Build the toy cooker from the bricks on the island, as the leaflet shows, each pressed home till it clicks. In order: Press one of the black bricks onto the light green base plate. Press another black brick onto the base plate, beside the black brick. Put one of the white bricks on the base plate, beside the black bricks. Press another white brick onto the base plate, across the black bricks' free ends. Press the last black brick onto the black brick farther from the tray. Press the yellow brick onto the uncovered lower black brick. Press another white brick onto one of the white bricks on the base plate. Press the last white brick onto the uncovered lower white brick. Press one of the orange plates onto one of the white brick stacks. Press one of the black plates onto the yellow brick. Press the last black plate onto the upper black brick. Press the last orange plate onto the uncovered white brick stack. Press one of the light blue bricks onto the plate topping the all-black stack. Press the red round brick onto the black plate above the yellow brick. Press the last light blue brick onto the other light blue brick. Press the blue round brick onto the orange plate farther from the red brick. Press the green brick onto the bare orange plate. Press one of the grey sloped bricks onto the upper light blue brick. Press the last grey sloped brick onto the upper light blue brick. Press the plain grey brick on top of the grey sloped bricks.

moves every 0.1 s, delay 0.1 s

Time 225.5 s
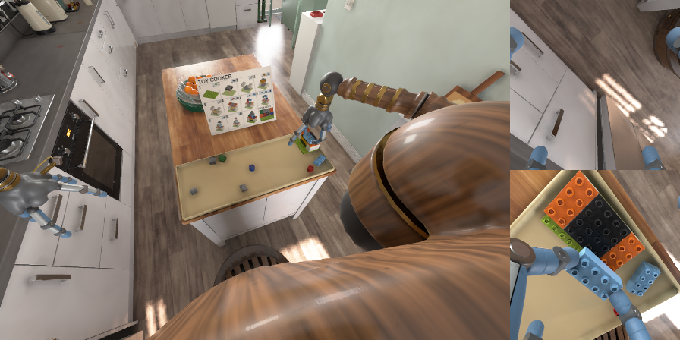C558 R572663405499600500541500409057t500462677i620500675m500538678r384500676e642576329 L328649305500600500591500542195t500610679i610500679m500390679r390500679e330535210

R514506520
R509510511501501500500
R504510504
R501506500
R500502499
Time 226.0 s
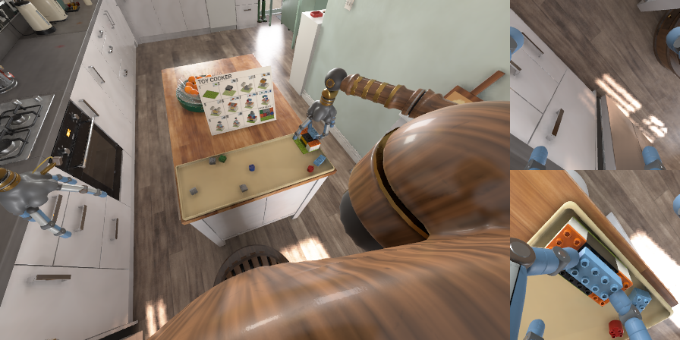C558 R579667415499600500538500407057t500462677i616500677m500538678r385500677e640578331 L328649305500600500591500542195t500610679i610500679m500390679r390500679e331535209

hold
hold
R500501498
R500503498500500499500
R500503499
R500502499
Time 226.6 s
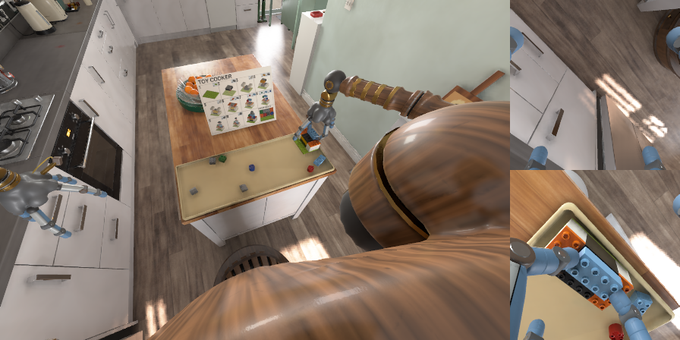C558 R579668415500600500538500407057t500462677i616500677m500538678r385500677e640578332 L328649305500600500591500542195t500610679i610500679m500390679r390500679e331535210

hold
R501500499
R500500500
R499500499
hold
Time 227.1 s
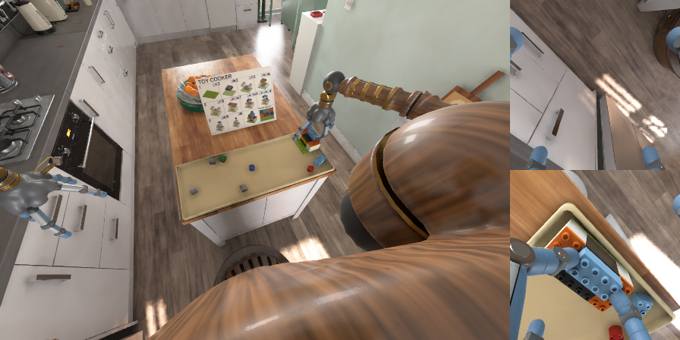C558 R579669415500600500538500408057t500462677i616500677m500539678r385500677e640579332 L328649305500600500591500542195t500610679i610500679m500390679r390500679e331535210

R500500498
R501502498
R501504499
R501507499
R500511499
R501514499
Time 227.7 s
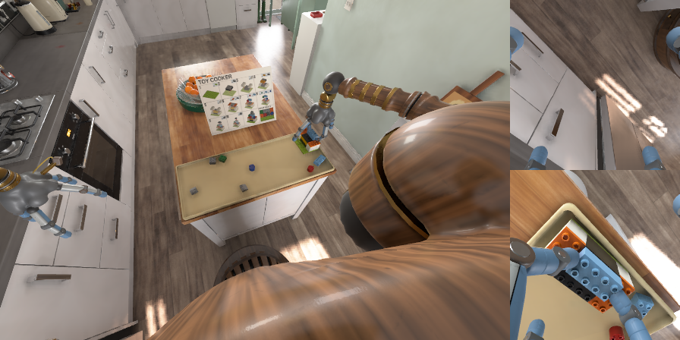C558 R579669416500600500538500408056t500463677i616500677m500538677r385500677e640579333 L328649305500600500591500542195t500610679i610500679m500390679r390500679e331535210

R501516499e496512502
hold
hold
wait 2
R501508498
R501503498t500520491m500469486
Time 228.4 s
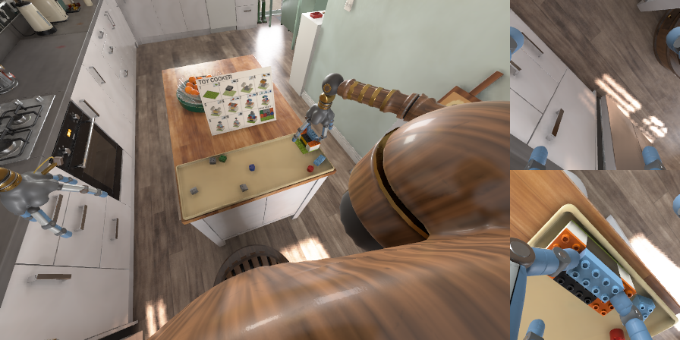C558 R579671416501600501538501407056t500463676i616500677m500539676r385500677e640581333 L328650305500600500591500542195t500610679i610500679m500390679r390500679e331536211

R501501498t500507497m500489496
R501500498t500499500m500499500
R501499498m500501500
Rt500499500m500501500
R501498499t500499500m500502500
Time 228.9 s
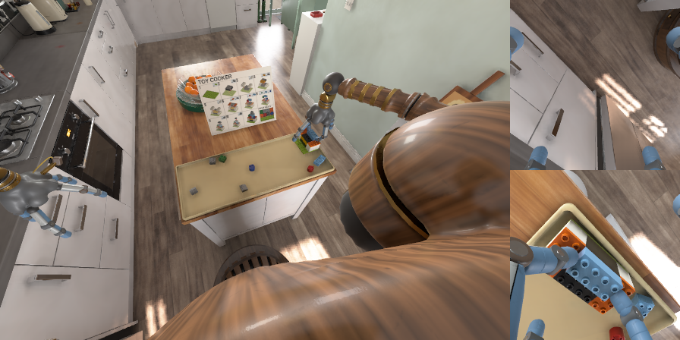C558 R579670415500600500538500407061t500461677i616500677m500541677r385500677e640580332 L328649305500600500591500542195t500610679i610500679m500390679r390500679e331535210

R500496499t500494500i505500497m500506500r494500497
Rt500489501i516500491m500510501r484500491
Ri517500491m500508501r483500491
Rt500494501i521500487r483500490
Ri516500489r487500491
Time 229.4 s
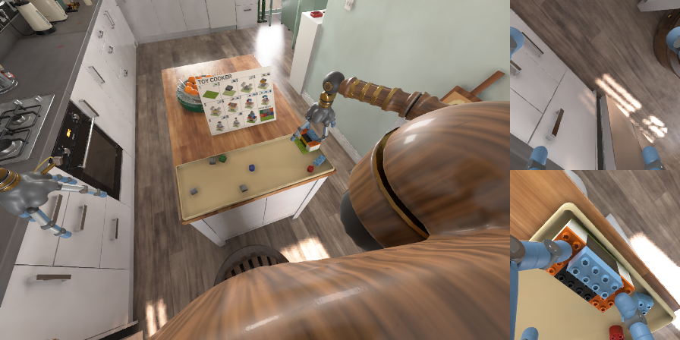C558 R579669415500600500538500407080t500450678i631500669m500550678r370500669e640579332 L328649305500600500591500542195t500610679i610500679m500390679r390500679e331535210

R501499499i512500491r487500490
R501494499m500501501
R500487498t500499501i503500497r494500495
R499479493500503500500t500502500i500500499m500496499r499500499
R498476486500507500500t500501500i501500499m500498500r499500499
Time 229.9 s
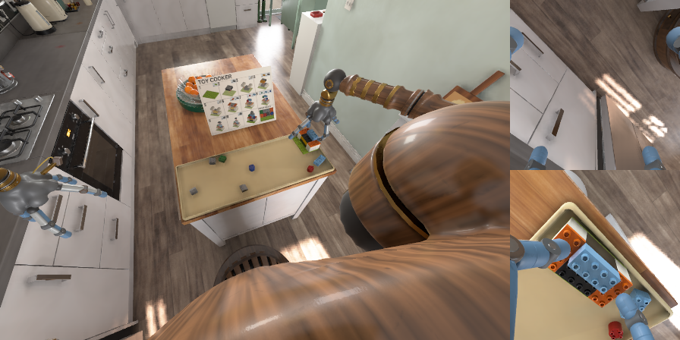C558 R579666414500600500537500407083t500449679i645500659m500551679r355500658e640578332 L328649305500600500591500542195t500610679i610500679m500390679r390500679e330535210

R496484473500513500500t500504499i502500498m500494499
R495497462500517500500t500512496i501500499m500483495r505500504
R495504462500517500500t500504500i503500497m500497500r499500499e510510481
R495505467499515501500t500502501m500498501
R495506471499514501500t500499503m500502503
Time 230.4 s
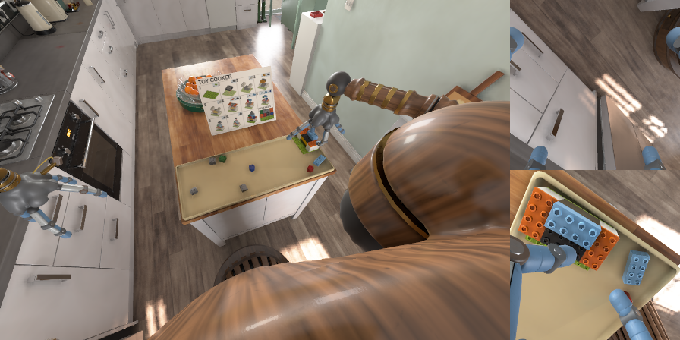C558 R577661399501600501512501401064t500457677i641500662m500540677r357500659e646576323 L328650305500600500591500542195t500610679i610500679m500390679r390500679e330535210

R496508472499513500500t500502501m500498501
R496508471500513500500t500504500m500496500
R496508471500513500500t500505500m500495500
R496509472500513500500t500505500m500496500
R496511473499512500500t500507500m500496500
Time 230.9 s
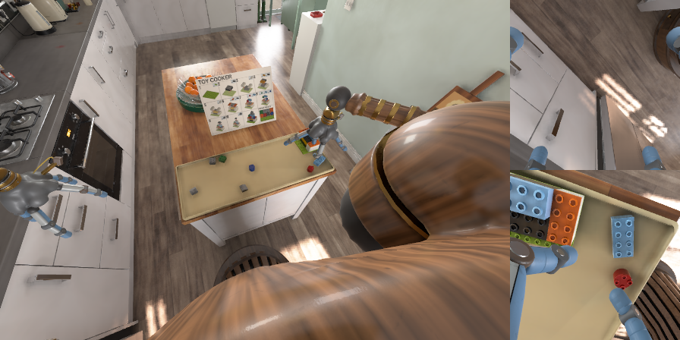C558 R574666384501600501486501401059t500460679i641500662m500538679r354500657e650581314 L328650305500600500591500542195t500610679i610500679m500390679r390500679e330535210

R496510475499511500500t500505500m500496500
R497509477499510500500t500505500m500496500
R498508480500509500500t500505500m500496500
R498507483500508500500t500505500m500495500
R498506486500506500500t500504500
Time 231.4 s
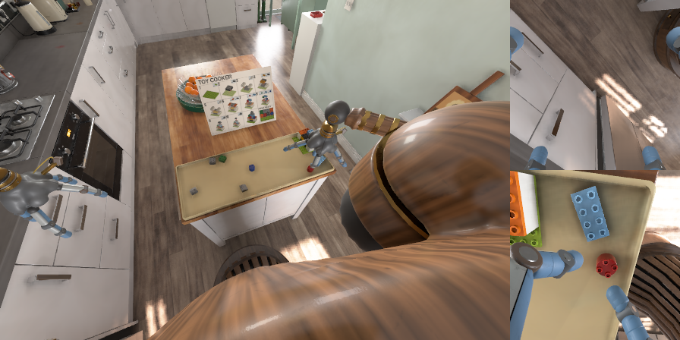C558 R572671372501600501467501406045t500469679i641500662m500533679r354500657e652586306 L328650305500600500591500542195t500610679i610500679m500390679r390500679e330535210

R499504489500504500500t500502499m500497499
R500502492500503500500t500510496i502500498m500486494r504500504
R500502494499502500500t500502499i505500496m500497499r500500501
Rt500507497i502500498m500490496r504500504
Rt500495502i505500496m500505503r499500499
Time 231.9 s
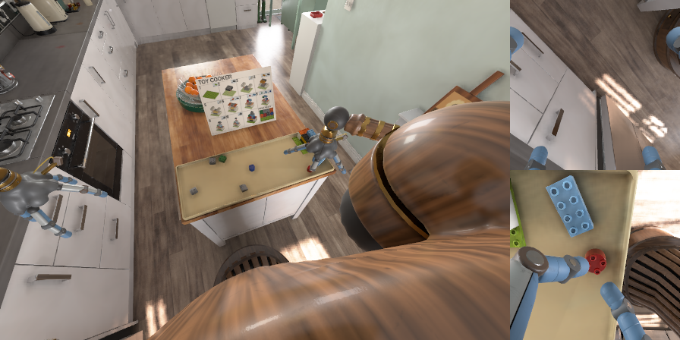C558 R572673367501600500460500408028t500476677i641500662m500523676r355500659e652589303 L328650305500600500591500542195t500610679i610500679m500390679r390500679e330535210

Rt500496502i505500496m500505503
Ri505500496r497500497
R500500499r496500497
R500505499501501501500e499508497
R500511499i501500499r497500497e498511497
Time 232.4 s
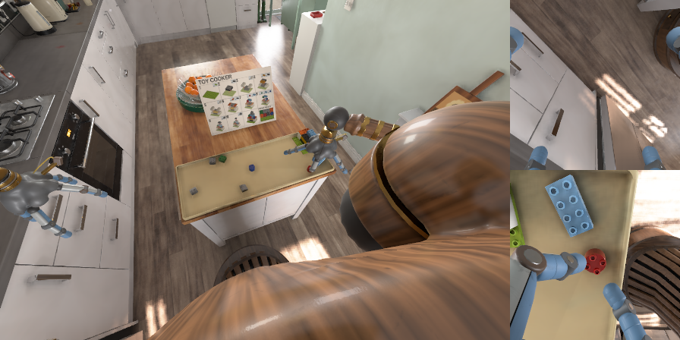C558 R572674368501600500460500408036t500472678i645500659m500528679r356500659e652589303 L328650305500600500591500542195t500610679i610500679m500390679r390500679e330535210

R501513498r499500499e498510498
R501512499e498507500
R500511499e499501503
R500511499e500495506
R501507500e500492507
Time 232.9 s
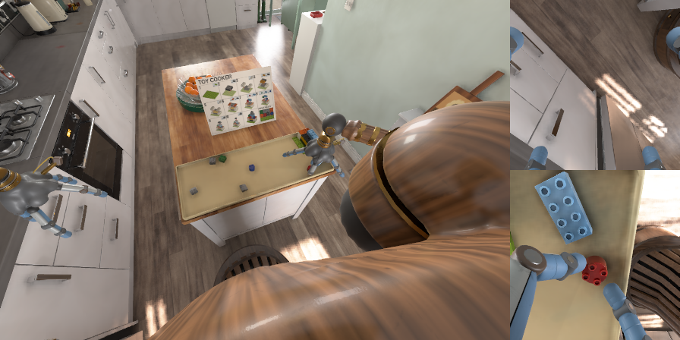C558 R571680367500600500460500409036t500472679i644500659m500528679r354500657e651593302 L328650305500600500591500542195t500610679i610500679m500390679r390500679e330535210

R501504499e500490507
Re500493505
hold
hold
Rt500502500m500497500
Rt500504500m500495500
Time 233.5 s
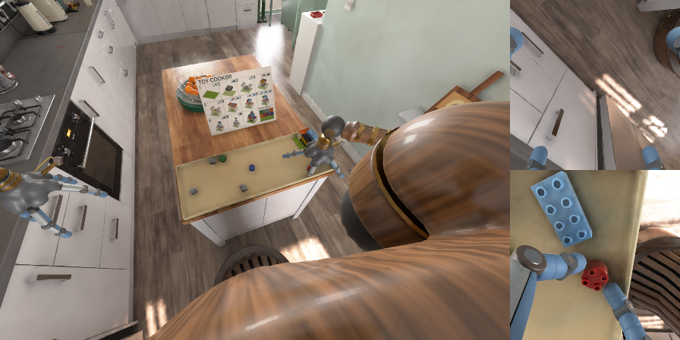C558 R572682367500600500460500409036t500472679i644500659m500528679r354500657e652589304 L328650305500600500591500542195t500610679i610500679m500390679r390500679e330535210

Rt500504500
Rt500504500m500495500
Rt500501500m500499499
Rt500502498i499500500m500495497r504500503
Ri497500502r507500506
Rt500504498i496500503m500494498r508500506
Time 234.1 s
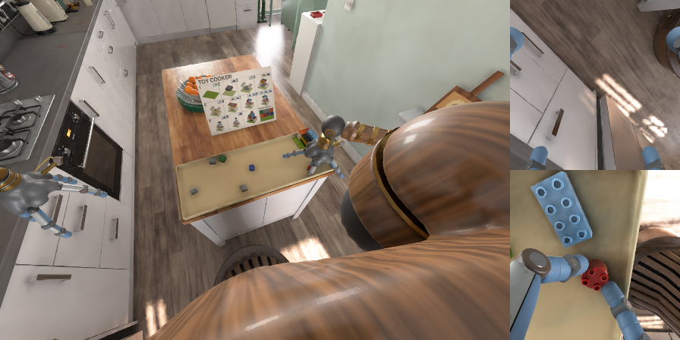C558 R572682367500600500460500409029t500476679i644500660m500524679r355500658e652589304 L328650305500600500591500542195t500610679i610500679m500390679r390500679e330535210

Rt500504499i499500501m500495499r507500506
Ri501500499r507500505
Rr506500504
R500499499t500506498m500491496r504500502
R500494500t500515492m500479488r502500501
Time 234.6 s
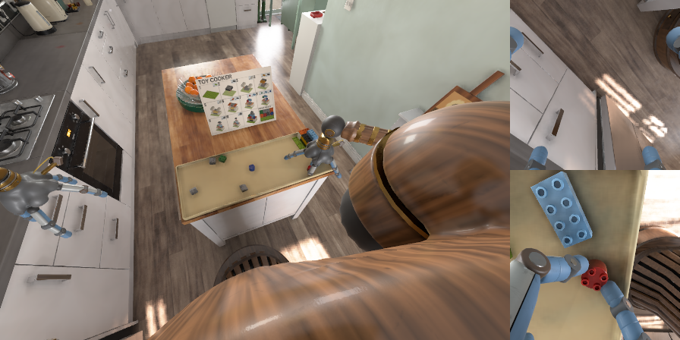C558 R572682367500600500460500409028t500476679i636500666m500523679r366500667e652589304 L328650305500600500591500542195t500610679i610500679m500390679r390500679e330535210

R500488501t500524485i502500499m500466477r504500503
R500482506500498501500t500528481i499500500m500460470r506500504
R500478513500495501500i497500502r508500505
R499478525500491500500t500527483i495500503r508500505
R498480537500488500500i492500505m499460471r509500505
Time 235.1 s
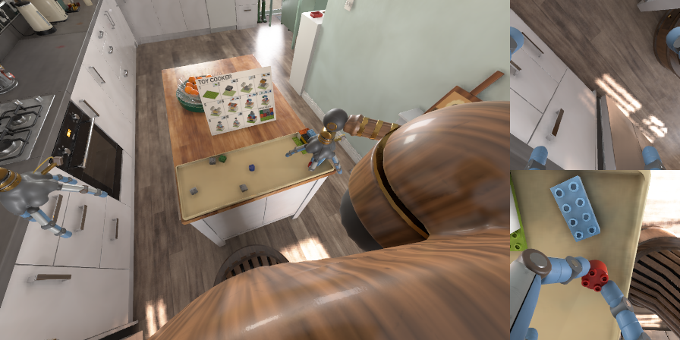C558 R571675370499600500463500407025t500478677i633500668m501522678r373500671e652585306 L328650305500600500591500542195t500610679i610500679m500390679r390500679e330535210

R498481544500487500500t500526483r508500504
R498481546500486500500i493500504
R498484545500485500500i494500503r504500502
R498488544500485500500
R498492540501487500500i495500502
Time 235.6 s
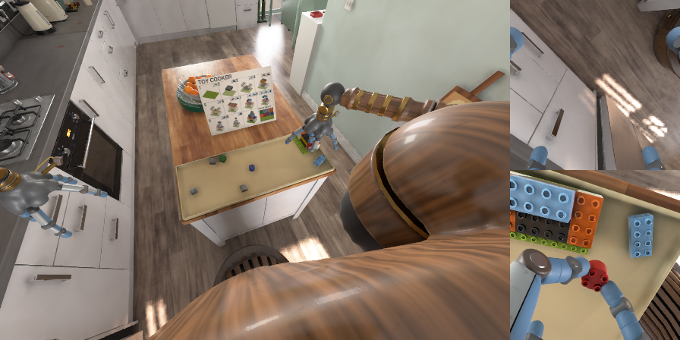C558 R570665393499600499488499401025t500478677i624500674m500522678r383500676e646576323 L328650305500600500591500542195t500610679i610500679m500390679r390500679e330535210

R498496535501489500500i495500502e484500524
R499498529501491500500e486503519
R500498523501492500500i496500502
R500498515501494500500
R499499509501497500500
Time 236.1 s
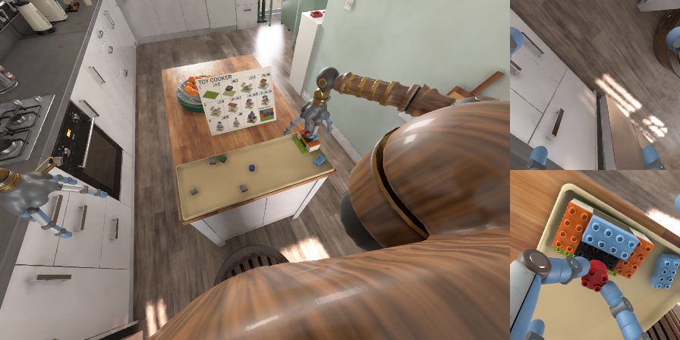C558 R569664412499600499509499400025t500478677i617500676m500522678r384500677e638575335 L328650305500600500591500542195t500610679i610500679m500390679r390500679e331535210

R500499504
hold
R500499499501500500500
hold
R501500499
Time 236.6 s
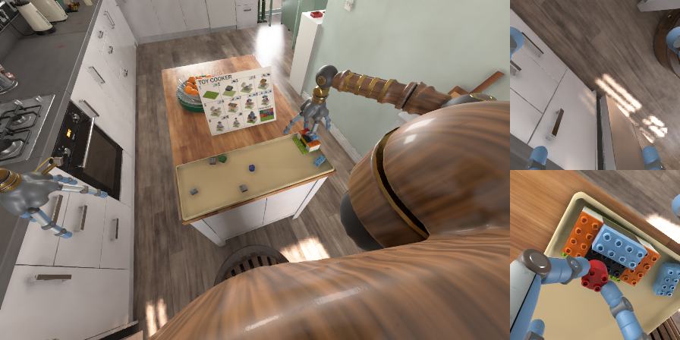C558 R569663415499600500511500401025t500478677i615500677m500522678r384500677e637575337 L328650305500600500591500542195t500610679i610500679m500390679r390500679e330535210

R501505499
R501510499501500499500
R501512499
R502511500
R502507500
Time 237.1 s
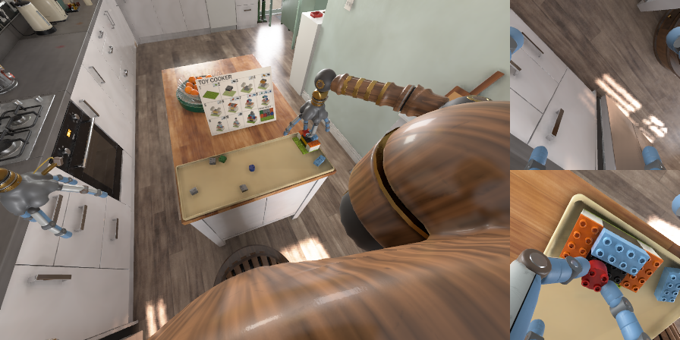C558 R570667415500600500511500401025t500478677i615500677m500522678r384500677e636576337 L328650305500600500591500542195t500610679i610500679m500390679r390500679e330535210

R503503500
hold
R501500498
R500500499
R500500500
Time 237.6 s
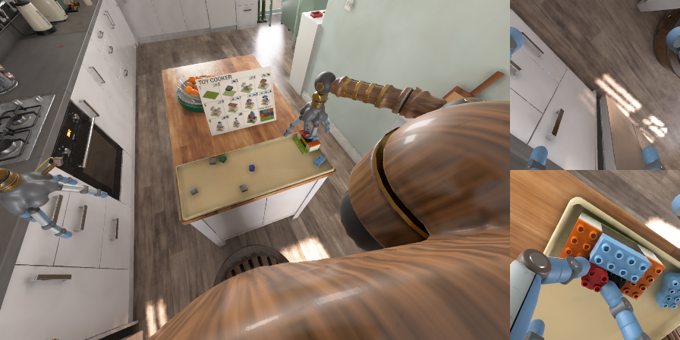C558 R570669415500600501511501401025t500478677i615500677m500522678r384500677e637577337 L328650305500600500591500542195t500610679i610500679m500390679r390500679e331535210

hold
R501501499
R501502499
R500504499
R500508499
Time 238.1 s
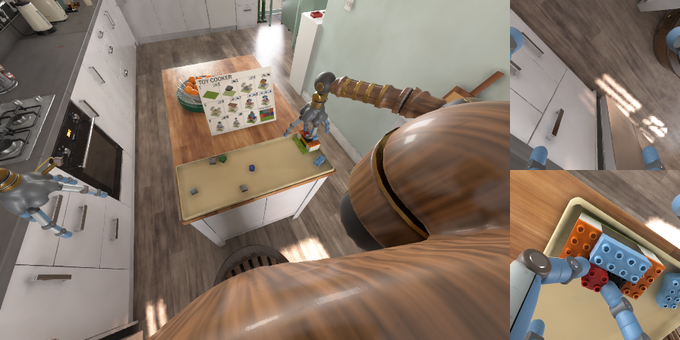C558 R570669416500600501511501401025t500478677i615500677m500522678r384500677e636578337 L328650305500600500591500542195t500610679i610500679m500390679r390500679e331535210

R500511499
R500513499
R500514498
R501514498
R501514499499500500500
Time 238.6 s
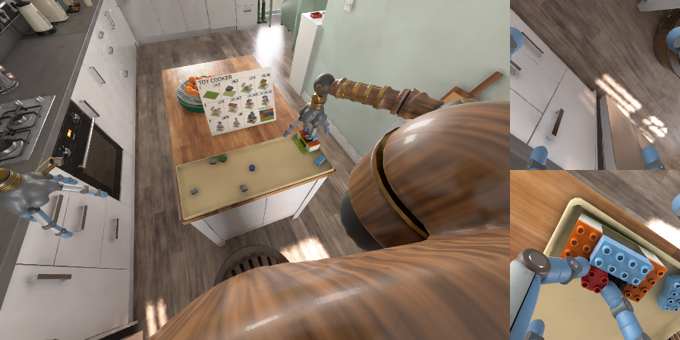C558 R571671417500600501511501401024t500478677i615500677m500522677r384500677e636579338 L328650305500600500591500542195t500610679i610500679m500390679r390500679e331536211

hold
hold
R501509498
R501504498t500520488m500469481
R501502498t500507497m500489495
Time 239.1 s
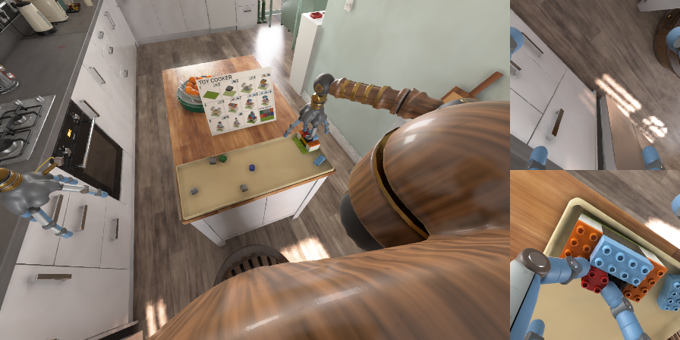C558 R571671417501600501511501401024t500478677i615500677m500522677r384500677e636578338 L328650305500600500591500542195t500610679i610500679m500390679r390500679e331536211

R500500498t500499500m500499500
R500500498m500501500
R500499499t500499499m500501499
R500498499t500499499m500502499
R500497499t500494500i506500497m500506500r495500497
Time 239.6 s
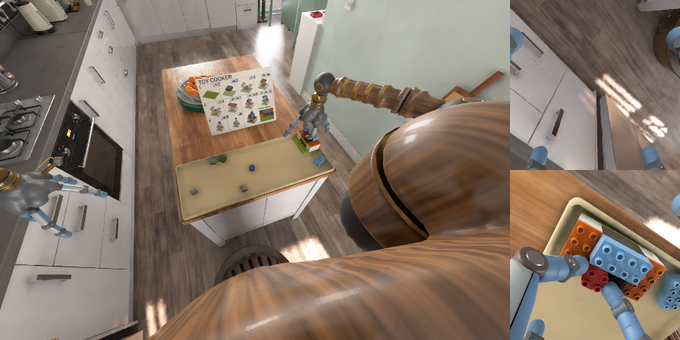C558 R570670416501600500511500401030t500476677i615500677m500525678r384500677e636578337 L328650305500600500591500542195t500610679i610500679m500390679r390500679e330535210

Rt500488501i517500491m500511501r483500491
R501498498t500490501i523500486r483500490
Rt500495501i521500486m500506501r484500490
Rt500499501i515500489r485500489
R500499499i509500493r488500491
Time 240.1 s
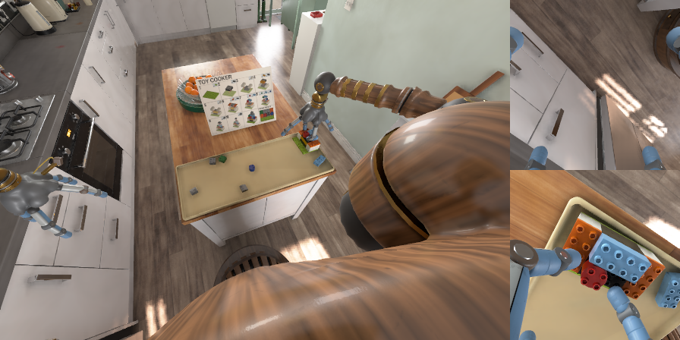C558 R570670415500600500511500401051t500465678i638500664m500535679r366500667e636577337 L328650305500600500591500542195t500610679i610500679m500390679r390500679e331535210

R500495499i505500496r491500493
R500489498i503500497m500499500
R502482495500498500500t500503499i499500500m500495498r500500499
R505479489500494500500t500502500i501500499m500498500r499500499
R511485476500487500500t500504498m500495498r500500499
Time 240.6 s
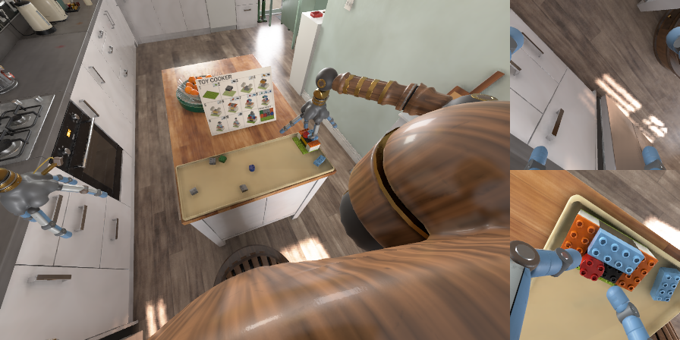C558 R571664414501600500514500401048t500466678i644500659m500533678r356500659e637575336 L328650305500600500591500542195t500610679i610500679m500390679r390500679e331535209

R517495464500481500500t500511495i496500503m500484493r505500504e520498472
R520506459500479501500t500503501i501500500m500497501r499500499e521503467
R520514458499478501500t500500502
R518517460499479500500t500498503m500505504
R516518464500481500500t500507497i498500502m500490496r501500501
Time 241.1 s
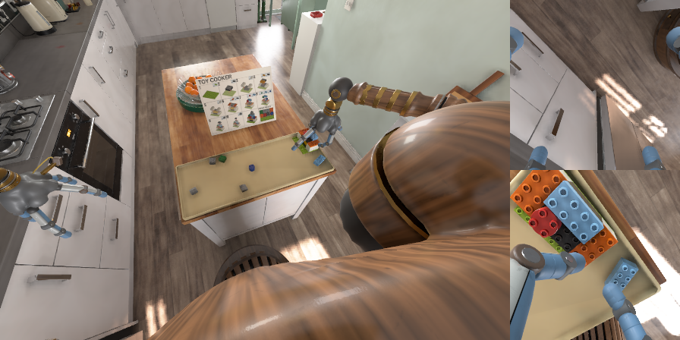C558 R580665395500600501549500413038t500471678i646500658m500528678r355500658e647572321 L328649305500600500591500542195t500610679i610500679m500390679r390500679e330535210

R513516469500484500500t500501500i500501500m500500501r499500500
R511514475499487500500t500505498i498500502m500492497r502500502
R508510483499491500500t500497502i501500499m500506503r499500499
R505506489500495500500
R503502494500498500500
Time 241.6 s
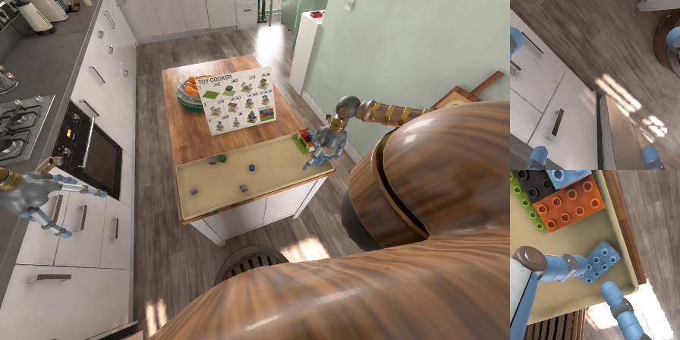C558 R586673382500600501569500428030t500474678i645500659m500524677r355500658e653572308 L328650305500600500591500542195t500610679i610500679m500390679r390500679e330535210

hold
hold
hold
R500505499
R500511499
R500513499499500500500
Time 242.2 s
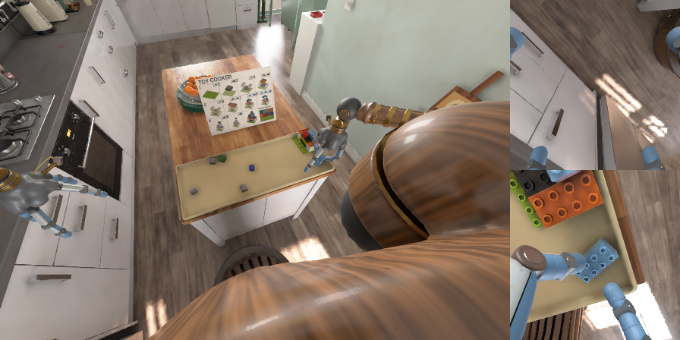C558 R586674381500600501570500428036t500472679i646500658m500528679r354500657e654573307 L328650305500600500591500542195t500610679i610500679m500390679r390500679e330535210

R500512499
R500512499
R500511499e498512501
R500507499e499509500
R501503499
